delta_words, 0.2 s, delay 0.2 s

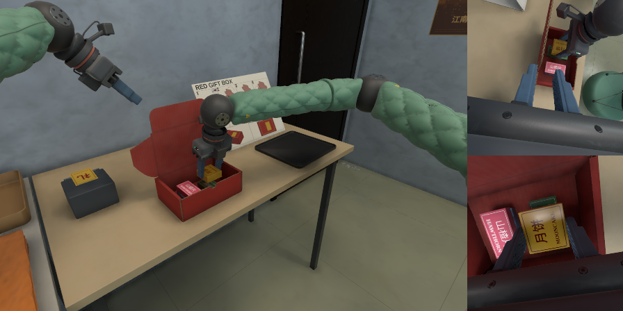R -81 407 691, -17 97 20, 76 0 65, 55. L -252 163 636, 49 76 42, 65 0 -76, 23. Base. Camera 485, -1 46 89, 100 2 0

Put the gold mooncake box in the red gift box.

R down 30 tipaway 0 open 11 L right 0
